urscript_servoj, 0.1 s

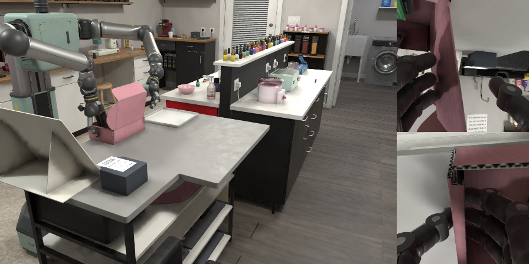R joints 92 34 -114 112 -66 -16 75, 491 -153 42, 17 0 -99, 0 100 0, 4, tips 0 -14 144, 23 8 146, 0 8 146, -23 7 145. L joints 87 44 -114 94 -10 19 -18, 613 34 140, 22 -82 -52, 97 25 1, 56, tips 0 38 145, 23 -36 147, 0 -36 147, -23 -35 146. Torso joints 741. Base. Camera 1508 -1204 588, -41 84 -36, 90 44 1
servoj([1.6121, 0.5974, -1.9824, 1.9532, -1.1508, -0.2782, 1.3175]) # right
rq_move(248) # right
set_thumb([0.000, -0.014, 0.144]) # right
set_index([0.023, 0.008, 0.146]) # right
set_middle([0.000, 0.008, 0.146]) # right
set_ring([-0.023, 0.007, 0.145]) # right
servoj([1.5214, 0.7651, -1.9828, 1.6420, -0.1722, 0.3359, -0.3149]) # left
rq_move(141) # left
set_thumb([0.000, 0.038, 0.145]) # left
set_index([0.023, -0.036, 0.147]) # left
set_middle([0.000, -0.036, 0.147]) # left
set_ring([-0.023, -0.035, 0.146]) # left
set_torso([0.741])
set_base([0.000, 0.000, 0.0000])

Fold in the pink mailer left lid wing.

servoj([1.6016, 0.5945, -1.9883, 1.9469, -1.1420, -0.2830, 1.3101]) # right
rq_move(255) # right
set_thumb([0.000, 0.008, 0.134]) # right
set_index([0.023, -0.002, 0.142]) # right
set_middle([0.000, -0.002, 0.142]) # right
set_ring([-0.023, -0.002, 0.141]) # right
servoj([1.5282, 0.7995, -1.9848, 1.6852, -0.1780, 0.3252, -0.3219]) # left
set_ring([-0.023, -0.032, 0.146]) # left
set_base([0.000, 0.000, 0.0001])
